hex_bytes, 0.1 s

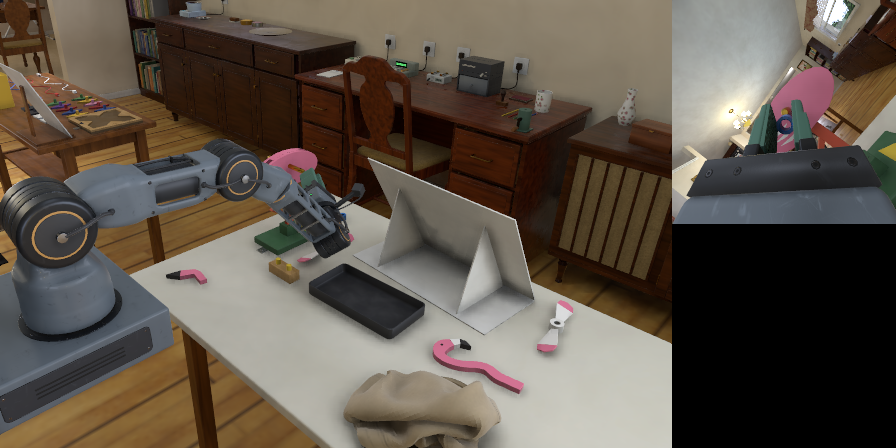R -56 561 1280, -27 -41 87, 50 71 49, 21. Base. Camera 1556, 0 47 88, 100 -1 0

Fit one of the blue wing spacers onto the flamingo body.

8167FE819800800800FF9800800800
